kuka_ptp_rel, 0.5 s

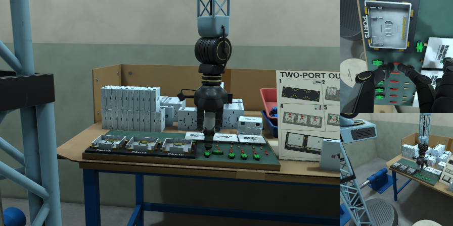R joints 10 74 0 103 14 3 -45, 610 -96 53, 0 1 -100, 93 36 0, 7, tips 0 -17 176, 30 118 162, 0 13 178, -30 119 161. Torso joints 798. Base. Camera -257 -421 339, 86 46 -21, 47 -88 1

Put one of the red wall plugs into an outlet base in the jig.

PTP_REL {A1 -3.17, A2 -3.80, A3 0.83, A4 6.92, A5 1.26, A6 -3.24, A7 2.15}
GRIP(0.0)
SET_index({index_x 0.0, index_y -2.5, index_z 1.9})
SET_ring({ring_x 0.0, ring_y -5.8, ring_z 4.4})
